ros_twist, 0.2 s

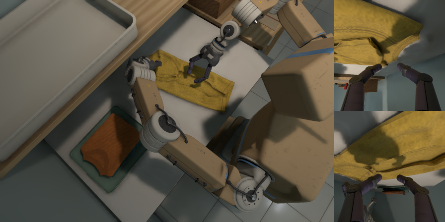R 428 -16 55, 21 61 -76, -95 33 0, 34, tips 0 -25 146, 0 25 147. L 627 39 54, 33 -58 -74, 87 49 0, 34, tips 0 26 146, 0 -25 147. Base. Camera 194 380 826, 27 -24 -93, -78 -63 -6

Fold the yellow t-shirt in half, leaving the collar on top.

right_twist: {linear: {x: 0.165, y: -0.016, z: -0.002}, angular: {x: 0.02, y: 0.01, z: -0.13}}
right_gripper: {position: 0.034}
right_thumb: {thumb_x: 0.000, thumb_y: 0.000, thumb_z: 0.000}
right_index: {index_x: 0.000, index_y: 0.000, index_z: 0.000}
left_twist: {linear: {x: -0.016, y: 0.061, z: 0.004}, angular: {x: 0.00, y: 0.01, z: -0.07}}
left_gripper: {position: 0.034}
left_thumb: {thumb_x: 0.000, thumb_y: 0.000, thumb_z: 0.000}
left_index: {index_x: 0.000, index_y: 0.000, index_z: 0.000}
cmd_vel: {linear: {x: 0.000, y: 0.000}, angular: {z: 0.00}}
